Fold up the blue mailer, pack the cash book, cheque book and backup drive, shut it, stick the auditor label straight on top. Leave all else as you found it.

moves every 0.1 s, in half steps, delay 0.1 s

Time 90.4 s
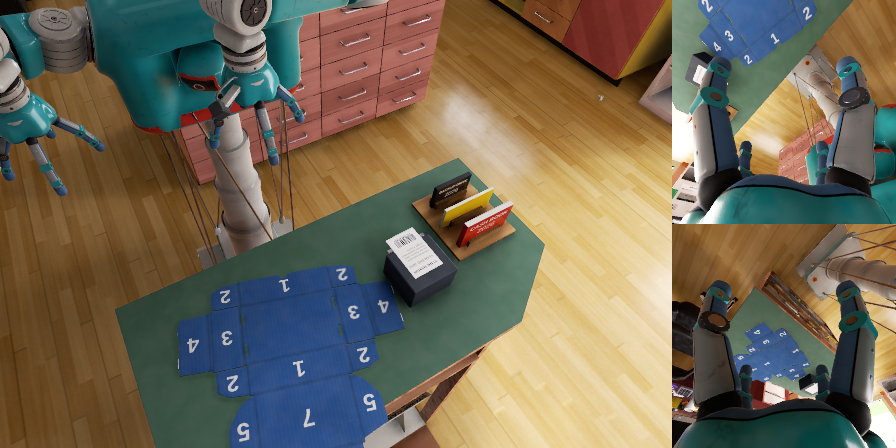C554 R380638385503600503589496545126t500427623i572500623m500572623r428500623e311607397 L466626391500600501409500458126t500573623i573500623m500427623r427500623e508590446

R540510531526474476500
R548508534532470470500
R555502538536470462500e508526487
R563496542539470455500e506530487
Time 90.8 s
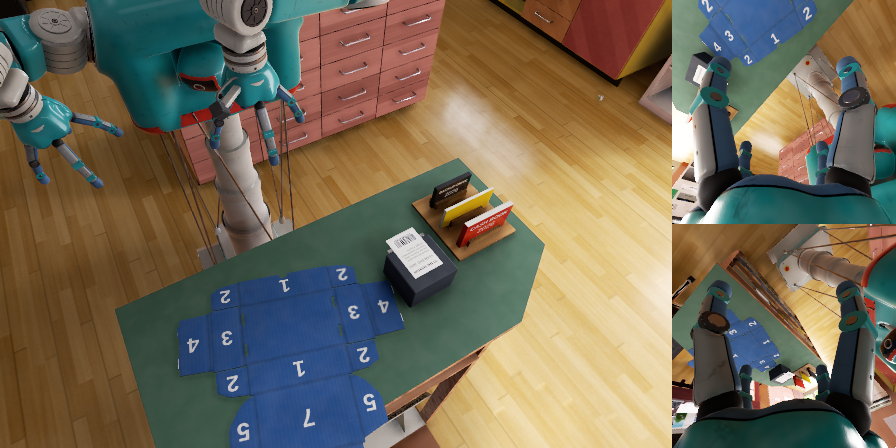C554 R389641391517596523577473558126t500427623i572500623m500572623r428500623e313612395 L466626390500600501409500458126t500573623i573500623m500427623r427500623e508590446

R567486540540470446500e510534486
R569474535542474439500e508540487
R571464526542484432500e509546489
R572452511542492424500e511558488
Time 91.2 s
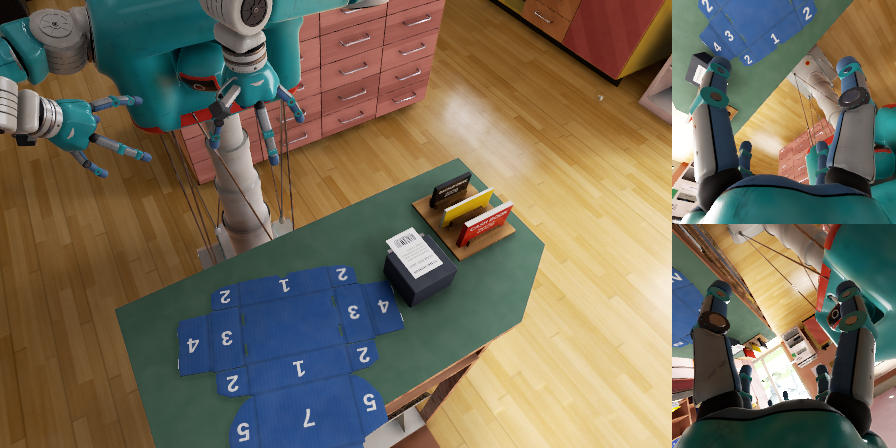C554 R404638400541572556544431557126t500427623i572500623m500572623r428500623e315619391 L466626390500600501409500458126t500573623i573500623m500427623r427500623e508590446

R570442488542504420500e511558490
R565440463541518418500e511560494
R556446434541532422500e506568500
R545454404541546429500e506572504
